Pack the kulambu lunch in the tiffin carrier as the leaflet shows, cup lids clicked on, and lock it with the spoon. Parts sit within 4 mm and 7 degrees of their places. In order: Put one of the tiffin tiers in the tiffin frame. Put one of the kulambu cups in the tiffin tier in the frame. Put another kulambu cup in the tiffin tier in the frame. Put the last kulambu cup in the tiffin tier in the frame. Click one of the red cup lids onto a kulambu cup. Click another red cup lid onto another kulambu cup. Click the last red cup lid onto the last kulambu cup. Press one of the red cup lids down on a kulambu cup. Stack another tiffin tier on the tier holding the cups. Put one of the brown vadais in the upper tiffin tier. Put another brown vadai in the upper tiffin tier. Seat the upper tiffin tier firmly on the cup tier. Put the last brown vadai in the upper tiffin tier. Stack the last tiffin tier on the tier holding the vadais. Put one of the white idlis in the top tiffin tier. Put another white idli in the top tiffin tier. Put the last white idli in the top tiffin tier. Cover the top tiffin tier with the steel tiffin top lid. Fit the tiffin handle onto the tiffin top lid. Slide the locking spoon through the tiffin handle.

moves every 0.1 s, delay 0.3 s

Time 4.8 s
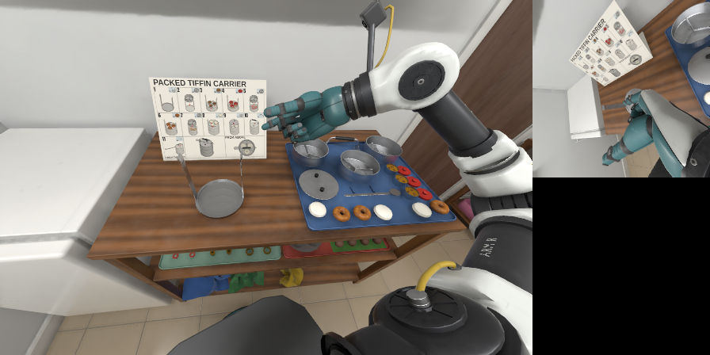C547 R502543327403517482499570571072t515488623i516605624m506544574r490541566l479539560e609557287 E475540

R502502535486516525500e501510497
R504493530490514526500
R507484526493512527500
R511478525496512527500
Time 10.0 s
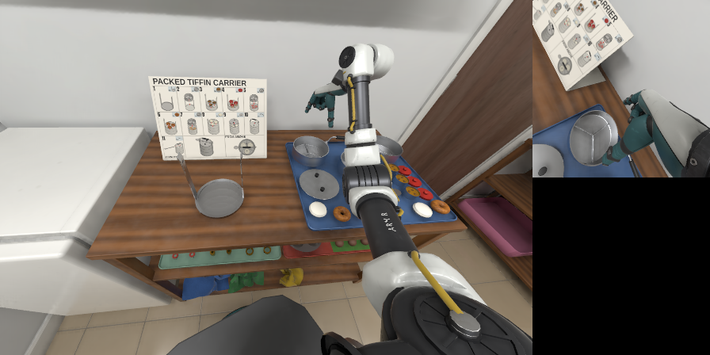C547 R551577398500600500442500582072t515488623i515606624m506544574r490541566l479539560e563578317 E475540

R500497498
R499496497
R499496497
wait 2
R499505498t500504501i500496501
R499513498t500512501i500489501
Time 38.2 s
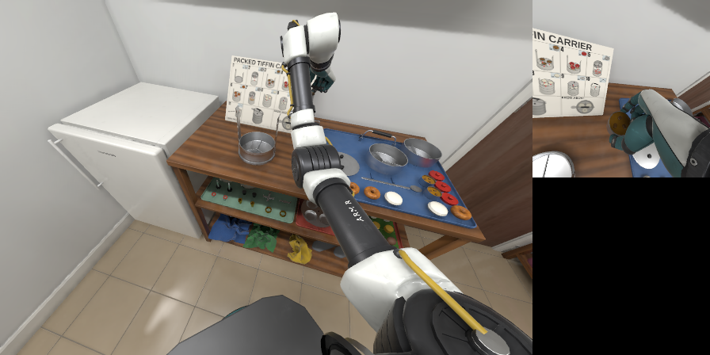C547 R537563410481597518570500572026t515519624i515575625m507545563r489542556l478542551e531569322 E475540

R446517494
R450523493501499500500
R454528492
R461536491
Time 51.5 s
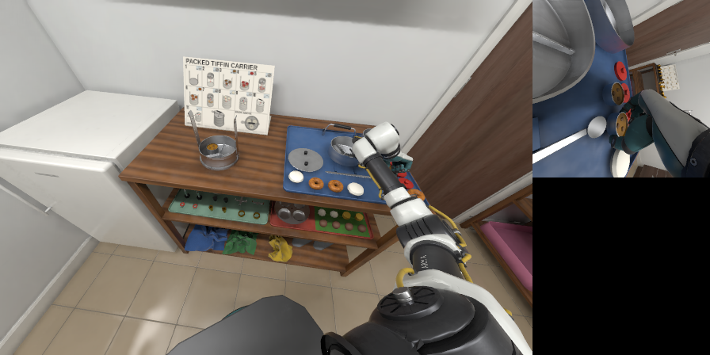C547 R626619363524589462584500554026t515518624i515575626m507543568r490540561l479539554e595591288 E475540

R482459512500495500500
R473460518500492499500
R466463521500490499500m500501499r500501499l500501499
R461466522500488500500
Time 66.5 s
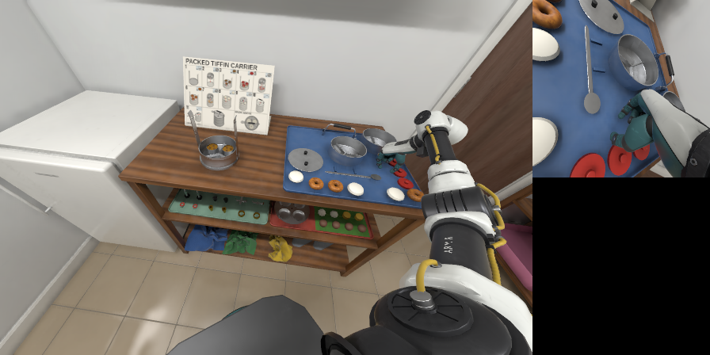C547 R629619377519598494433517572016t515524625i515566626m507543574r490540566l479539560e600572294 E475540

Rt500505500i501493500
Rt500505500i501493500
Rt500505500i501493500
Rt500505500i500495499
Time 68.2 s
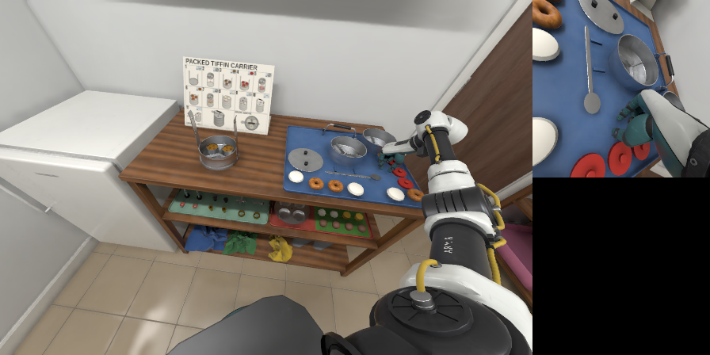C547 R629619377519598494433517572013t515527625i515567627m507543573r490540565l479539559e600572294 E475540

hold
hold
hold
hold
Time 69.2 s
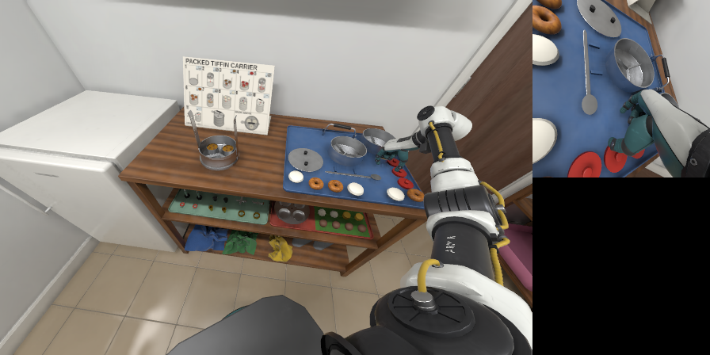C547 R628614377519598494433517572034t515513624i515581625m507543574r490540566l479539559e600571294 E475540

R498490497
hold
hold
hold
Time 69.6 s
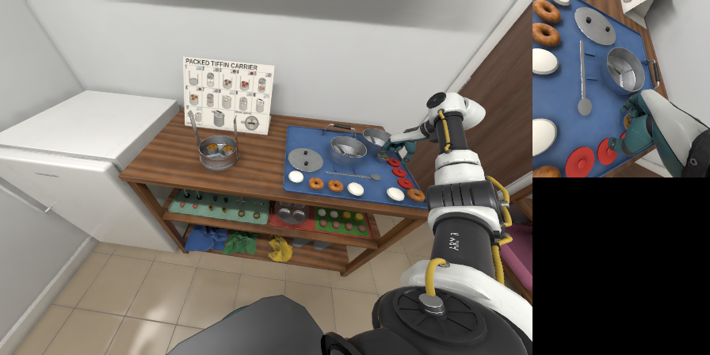C547 R629605377519598495433517572034t515513624i515581625m507543574r490540566l479539559e600568296 E475540

hold
R495491497500498500500
R491485497500495500500
R484483497501491500500
R479485497501489500500
R480490497500491500500
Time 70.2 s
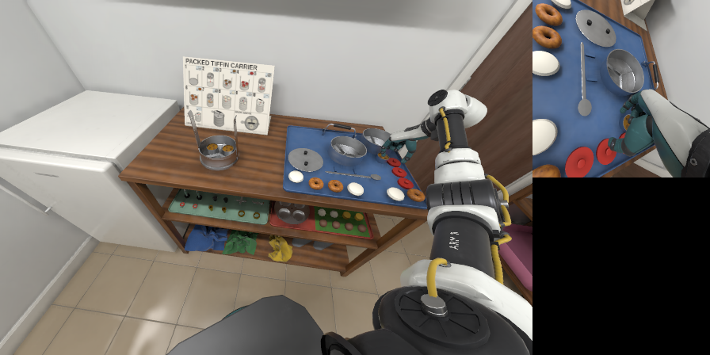C547 R628603377519598495432517571034t515513624i515581625m507543574r490540566l479539559e599567296 E475540

R483495498500494500500
R490498498500497500500
hold
hold
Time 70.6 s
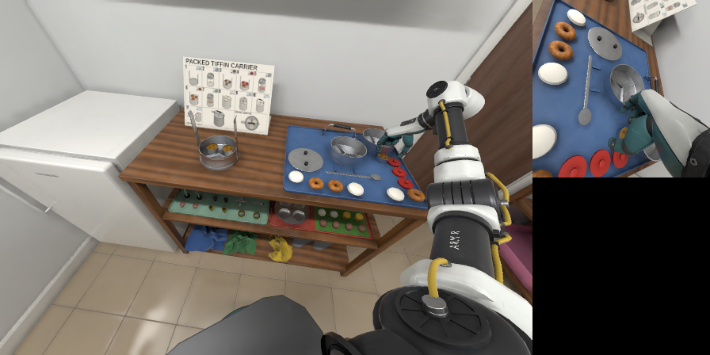C547 R620599378520598498423517561034t515513624i515581625m507543574r490540566l479539559e599567296 E475540

hold
B502496500
B507485500
B514471501
B518461501
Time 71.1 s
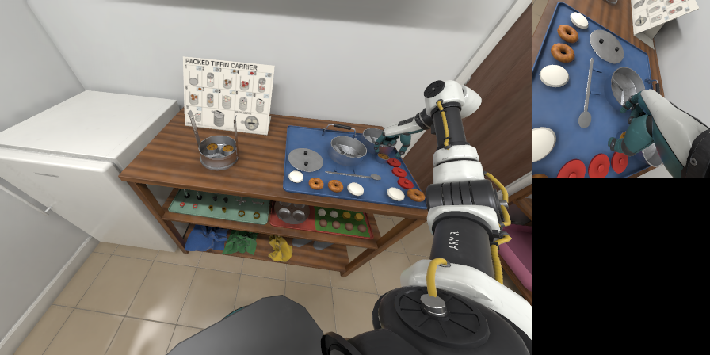C547 R619599378520598498422517560034t515513624i515581625m507543574r490540566l479539559e599567296 E475540

R502503503 B518461501
B515469501
B508483500
hold
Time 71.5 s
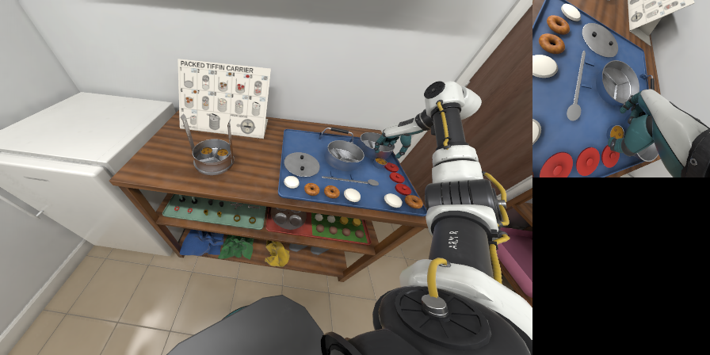C547 R620599378520598498422517560034t515513624i515581625m507543574r490540566l479539559e600568298 E475540

hold
hold
hold
hold
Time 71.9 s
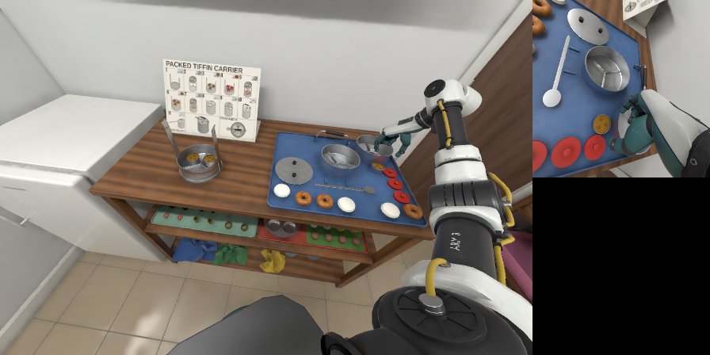C547 R618599377520598497422517560034t515513624i515581625m507543574r490540566l479539559e599567293 E475540

hold
hold
hold
hold
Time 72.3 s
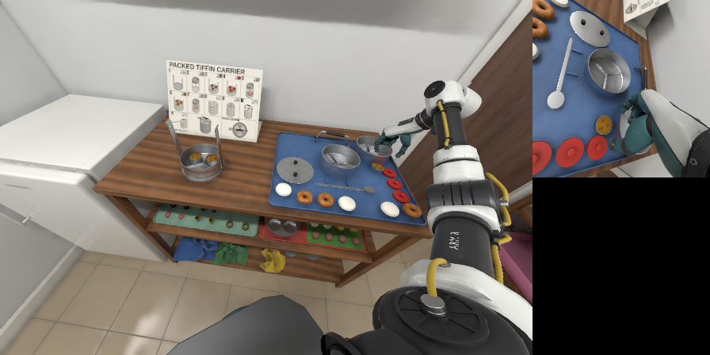C547 R619599378520598498422517560034t515513624i515581625m507543574r490540566l479539559e599567296 E475540

hold
hold
hold
hold
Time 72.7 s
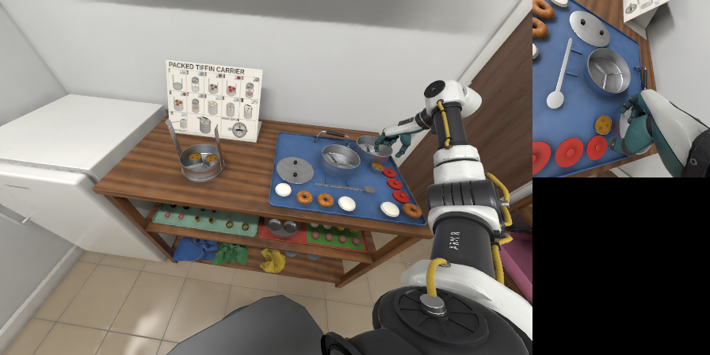C547 R619598378520598498422517560034t515513624i515581625m507543574r490540566l479539559e600567296 E475540

R499508497
R500519497
R501525498
R501525498
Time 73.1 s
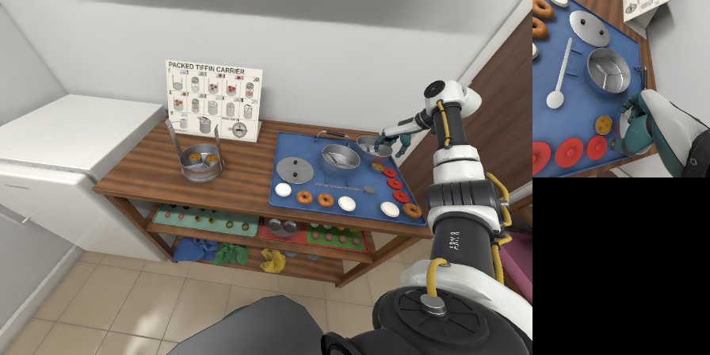C547 R619599378520598498422517560034t515513624i515581625m507543574r490540566l479539559e599567296 E475540

R500523498
R499519497
R498516497
R499513497
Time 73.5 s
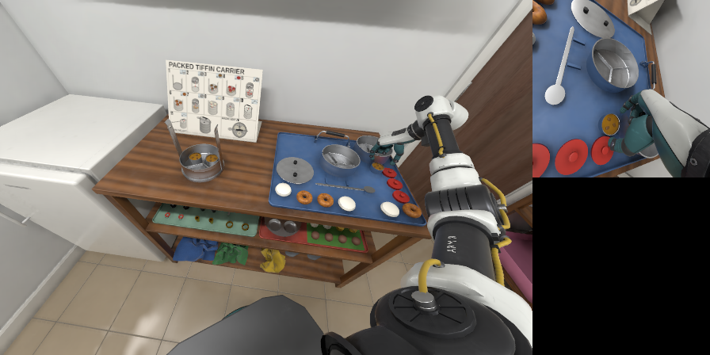C547 R620610378520598498422517560034t515513624i515581625m507543574r490540566l479539559e600570294 E475540

R499509498
R499506498
hold
R499504497
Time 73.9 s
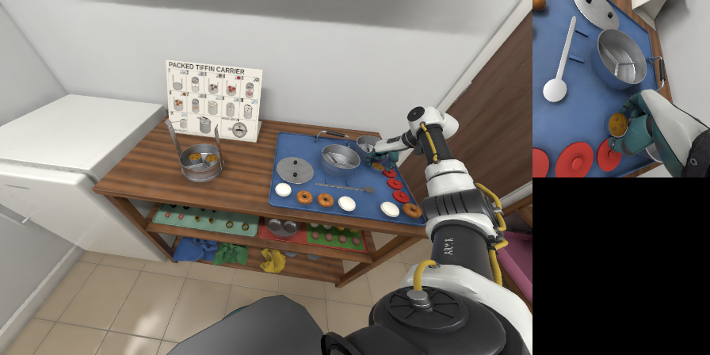C547 R620617378520598498422517560034t515513624i515581625m507543574r490540566l479539559e600572293 E475540

Rr499500501
hold
R499502496r499501501
R499494496
R499484497
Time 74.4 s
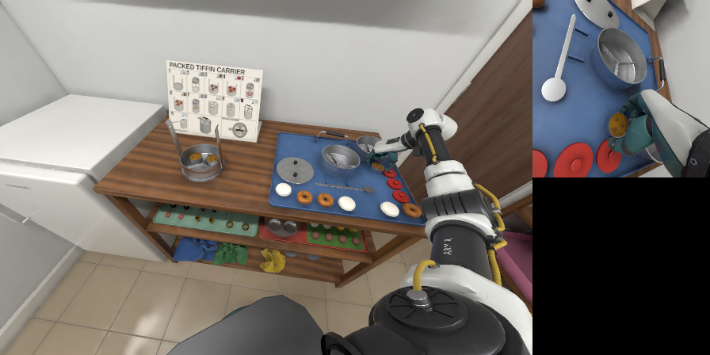C547 R620617379520598500422516560034t515513624i515581625m507543574r490540566l479539559e601573294 E475540

R498472497499497500500
R498467496499494500500
R498472494499489500500r501500500
R497481492499485500500
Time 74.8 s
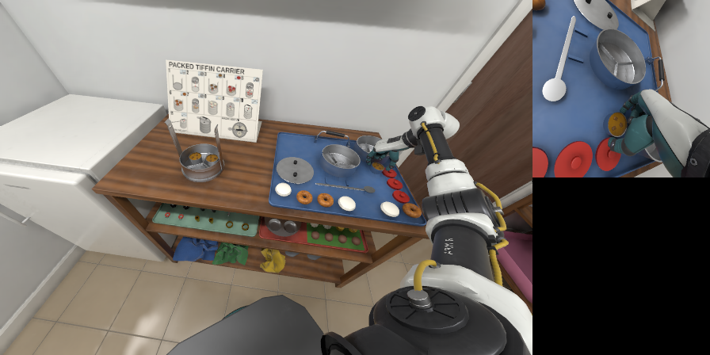C547 R620615378520598498422517560035t515512624i515581625m507543574r490540566l479539560e600572293 E475540

R497489489499483500500
R497494487499483500500
R496498485499483500500
R496500484500483500500
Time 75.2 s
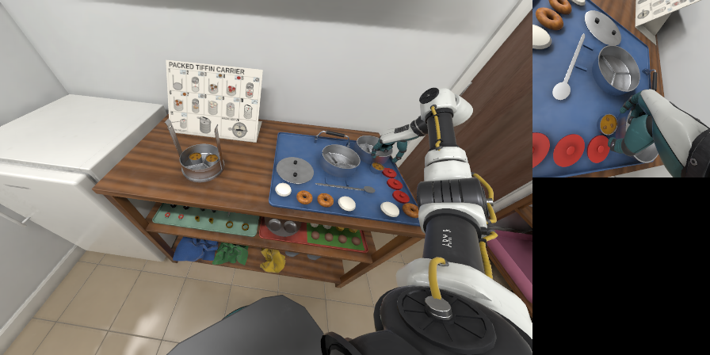C547 R620605377520598500414517548035t515512624i515581625m507543574r490541567l479539560e596568300 E475540

R497503484500484500500
R497506486499486500500
R497504490499492500500
hold
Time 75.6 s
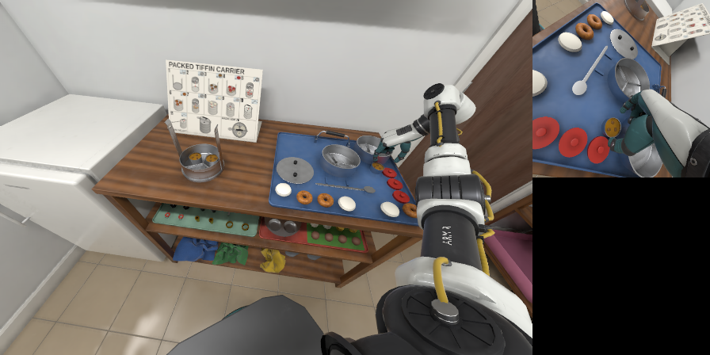C547 R619604373519598505405517525035t515512624i515581625m507543574r490541567l479539560e596568300 E475540

hold
hold
B503498500
B511493499
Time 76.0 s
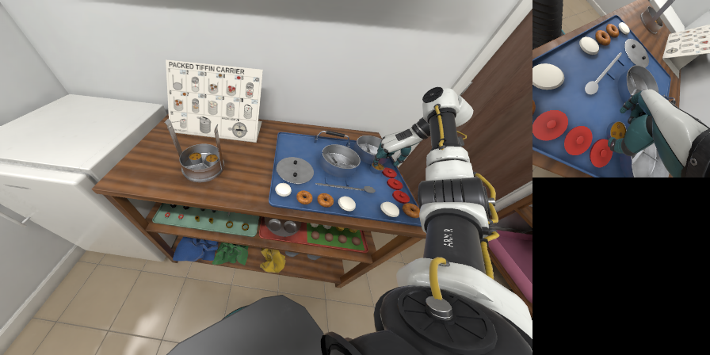C547 R618606370519598506402518512035t515512624i515581625m507543574r490541567l479539560e597568299 E475540

B518489498
B519488498
B512492499
hold
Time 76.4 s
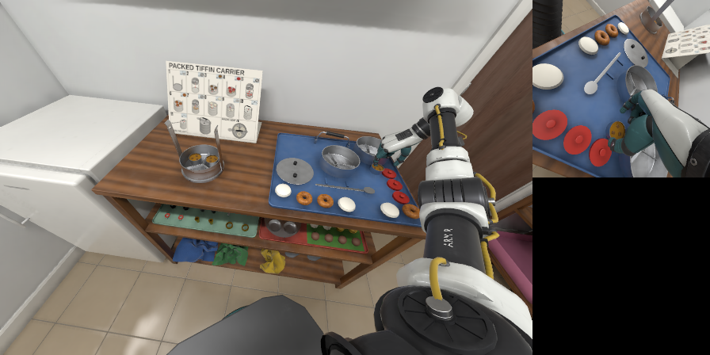C547 R618605370518598507402518512035t515512624i515581625m507543574r490541567l479539560e597569301 E475540

hold
hold
hold
hold
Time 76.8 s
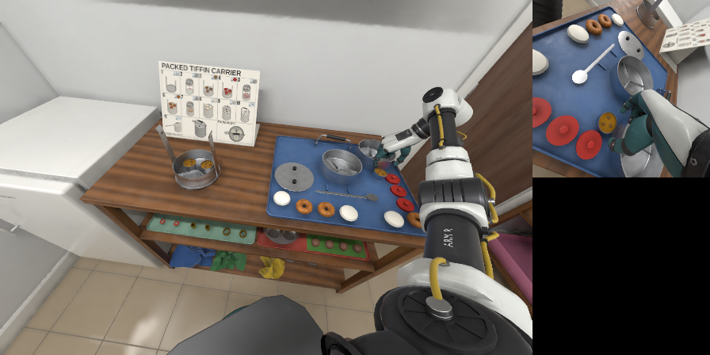C547 R618607369518598505402517512035t515512624i515581625m507543574r490541567l479539560e597568296 E475540

hold
hold
hold
hold
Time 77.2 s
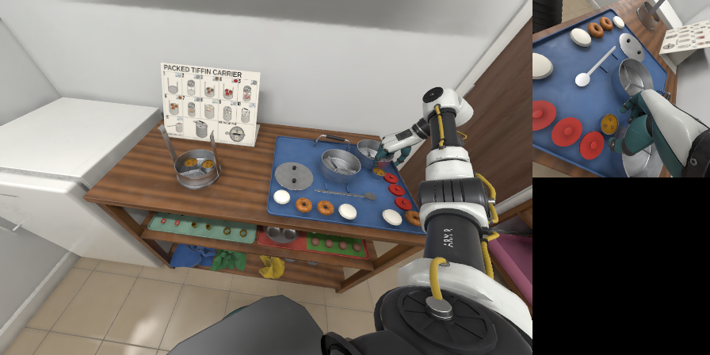C547 R618606370518598506402518512035t515512624i515581625m507543574r490541567l479539560e597568299 E475540

hold
hold
hold
hold
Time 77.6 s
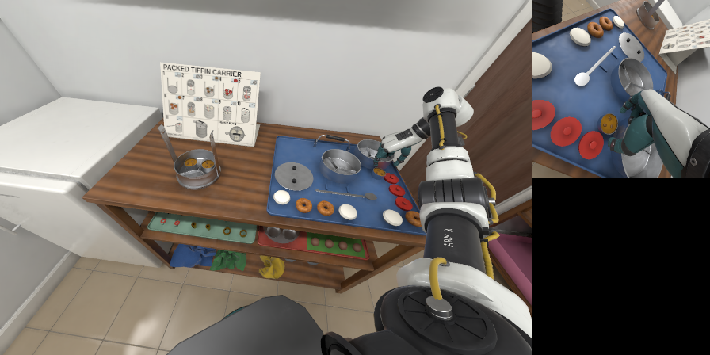C547 R618606370518598506402518512035t515512624i515581625m507543574r490541567l479539560e597568299 E475540

R498507497501500500500
R497515497502500500500
R498519496
R499517496501500500500
R498514497
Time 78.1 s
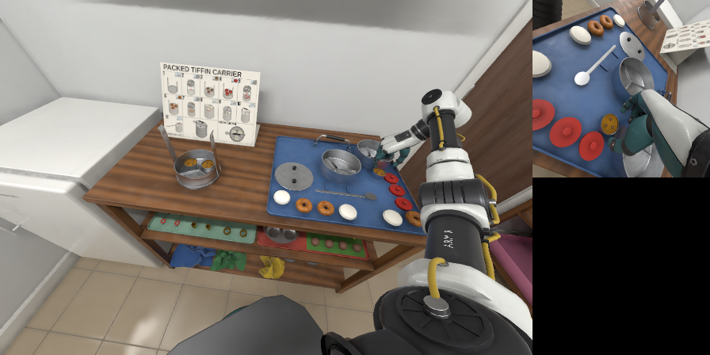C547 R618609370518598507402518512035t515512624i515581625m507543574r490541567l479539560e597569298 E475540

R498511498
R499509497
R499506497
hold
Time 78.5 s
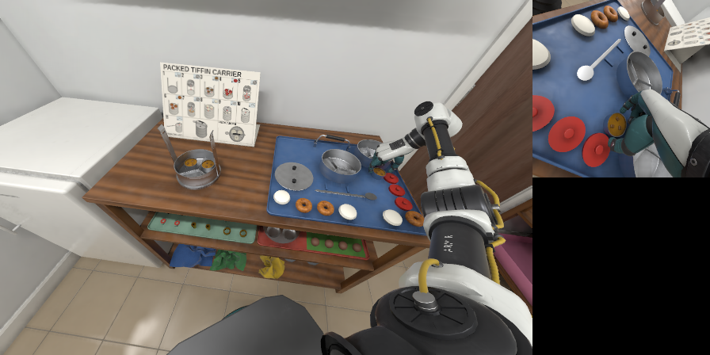C547 R618616370518598508402517512035t515512624i515581625m507543574r490541567l479539560e599571295 E475540

hold
hold
Rt500505500i499495500
hold
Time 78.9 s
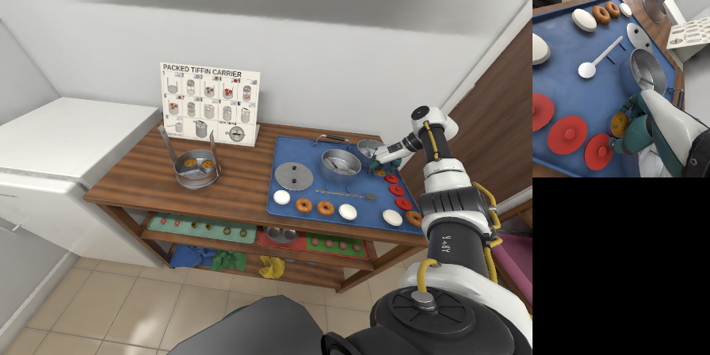C547 R618619370518598508402517512035t515512624i515581625m507543574r490541567l479539560e599572295 E475540

Ri500495500
Rt500504500i500494500
Rt500501500i501497500
Rt501506499i501494499m500500499r500500498l500500499
Rt501509499i501492499m500500497r500500497l501500497
hold
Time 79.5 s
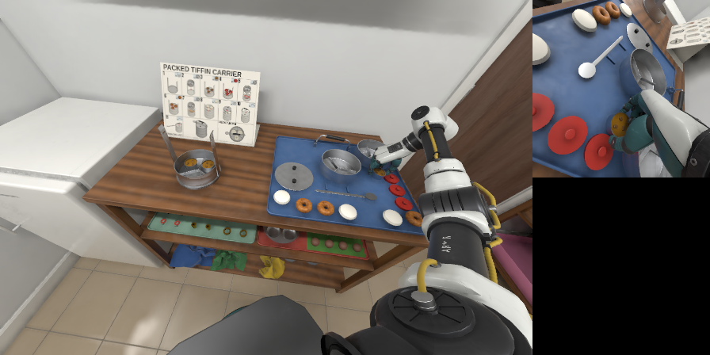C547 R618619370518598508402517512028t515516625i515576626m507543574r490541567l479539560e599572295 E475540

Rt500509499i500491499m500500497r499500497l501501497
Rt500509499m500500497r499500497l501500497
Rm500500497
Rm500500497r500500497l500500498
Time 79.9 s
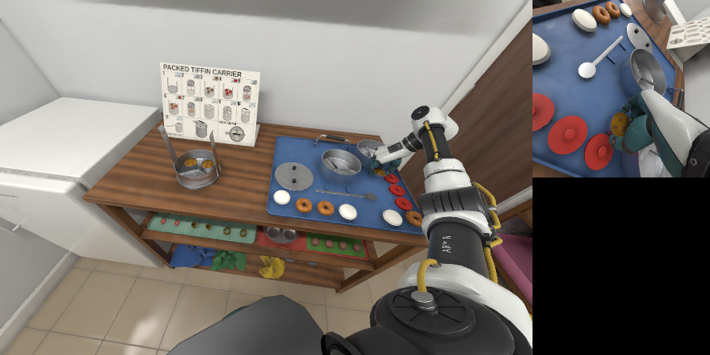C547 R618619370518598508402517512027t515517624i515576626m507543571r491540564l479539557e599572295 E475540

hold
R498492497m500500497r500501497l500500498
R498481497
R492470500m500500497r500501498l500501498
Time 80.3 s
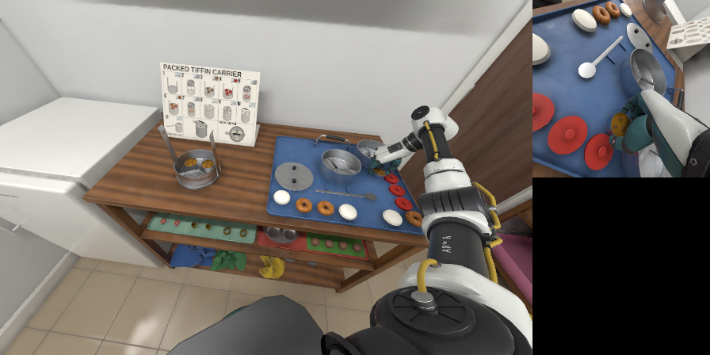C547 R618619370518598508402517512027t515517624i514575626m507543568r490540561l479539554e599572295 E475540

R480463504
R467466508m500501498r500501498
R456474512
R449483514500500501500m500501499r500501499l500501499
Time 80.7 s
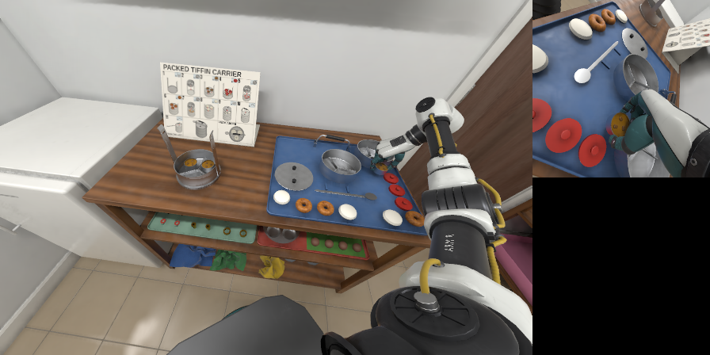C547 R616611371518598508402517512027t515517624i514575626m507543564r490541558l479540552e599570295 E475540

R447489514501501501500
R446492512501502502500
R446495511500503502500
R445496510500503501500
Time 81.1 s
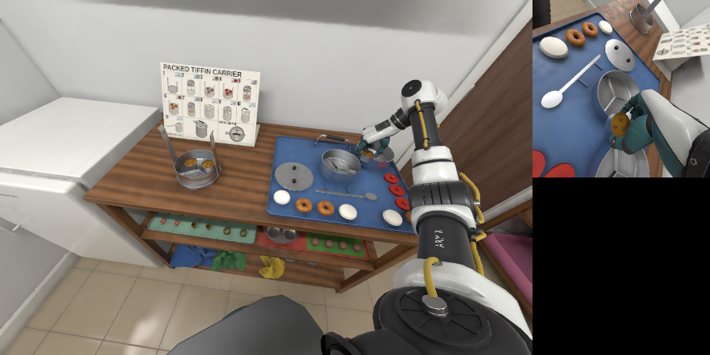C547 R597601377518598508402517512027t515517624i514575626m507545563r490542556l478541551e594572300 E475540

R444498509500504501500
R444499507501504501500
R443499506501504501500
R445499505500505500500
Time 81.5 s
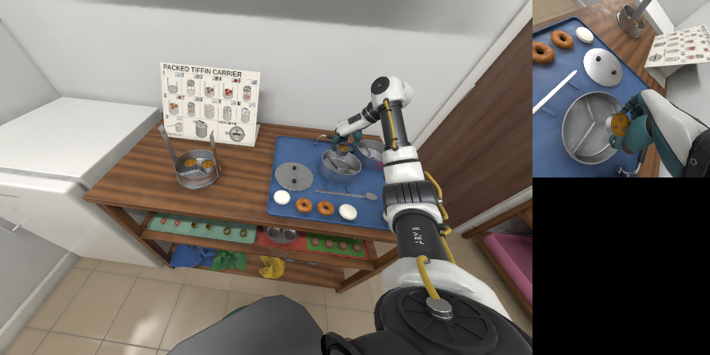C547 R577600382517598507403515516027t515517624i514575626m507545562r490542556l478542551e585579305 E475540

R444500503500505500500
R443501501500504499500
R444501499500504499500
R444501498500503499500
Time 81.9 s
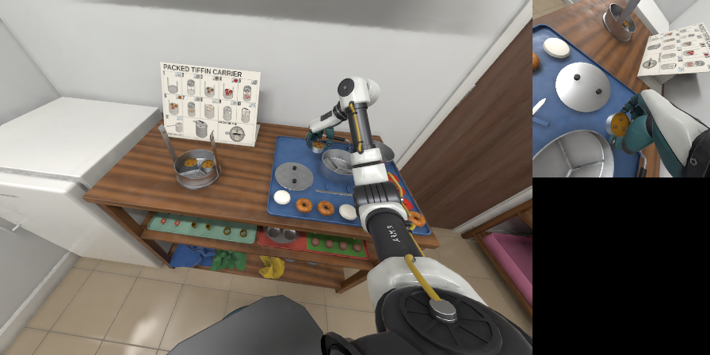C547 R554600385516598507404515522027t515517624i514575626m507545562r490542556l478542551e571586310 E475540

R443501496500502499500
R443501494500502499500
R444502491
R447501489501500499500
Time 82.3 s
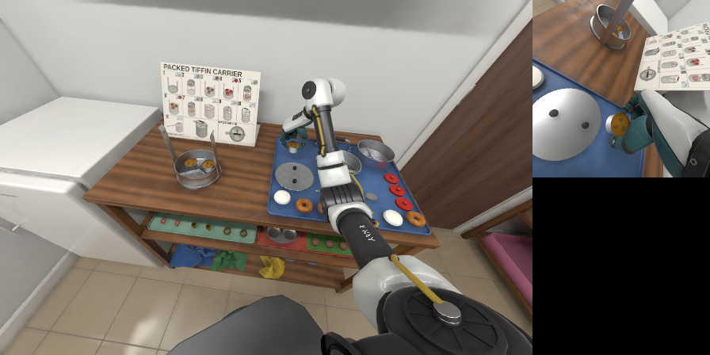C547 R528602386518598505405516528027t515517624i514575626m507545562r490542556l478542551e552592313 E475540

R452501488
R460501487
R472501487
R484501489
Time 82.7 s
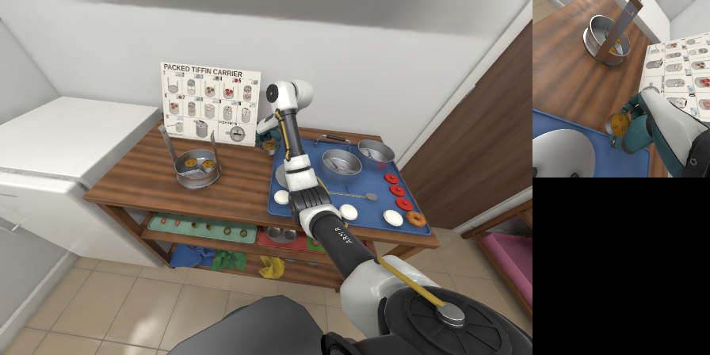C547 R505603383519598505406517529027t515517624i514575626m507545562r490542556l478542551e532595312 E475540

R493500494
hold
R500498499499500500500
hold
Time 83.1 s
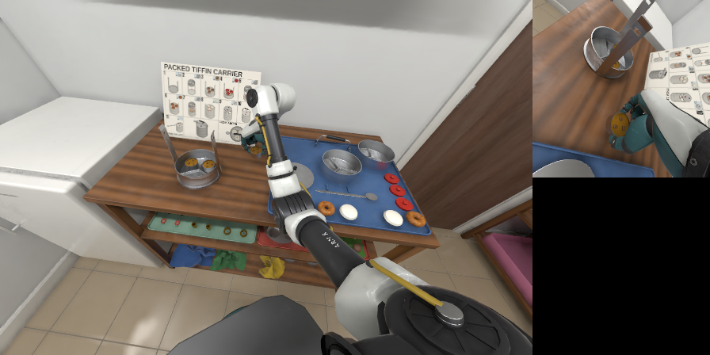C547 R495604378520598505406517530027t515517624i514575626m507545562r490542556l478542551e522597309 E475540

hold
B498503500
B491512500
B482523500
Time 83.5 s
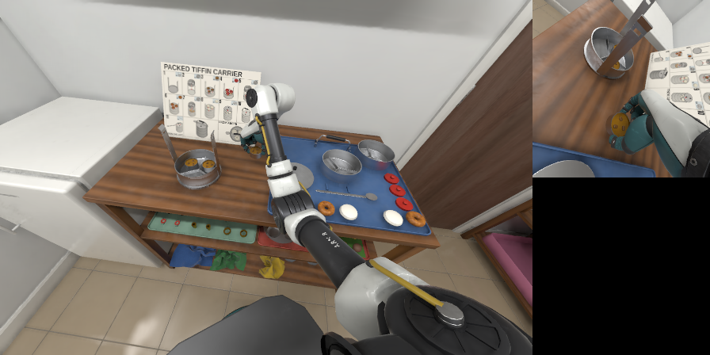C547 R495605378520598504406517529027t515517624i514575626m507545562r490542556l478542551e521597308 E475540

B474532499
B471537499
B472537499
B476531500
